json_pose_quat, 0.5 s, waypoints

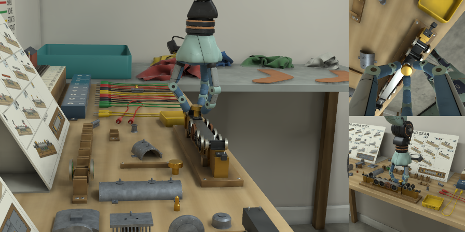R 403 23 83, 0 0 -100, -96 -27 0, 31, tips 0 -23 146, 20 12 147, -20 12 146. Base. Camera 340 1053 304, 10 -97 -23, -99 -11 3
{"arm": {"position": [0.403, 0.023, 0.083], "rotation": [0.000, 0.795, -0.606, 0.001], "gripper": 0.031, "thumb": [0.000, -0.023, 0.146], "index": [0.020, 0.012, 0.147], "middle": [-0.020, 0.012, 0.146]}, "base": [0.000, 0.000, 0.000]}

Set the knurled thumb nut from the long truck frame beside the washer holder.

{"arm": {"rotation": [0.000, 0.838, -0.546, 0.001], "gripper": 0.019, "thumb": [0.000, -0.019, 0.146], "index": [0.014, 0.008, 0.147], "middle": [-0.014, 0.007, 0.147]}}
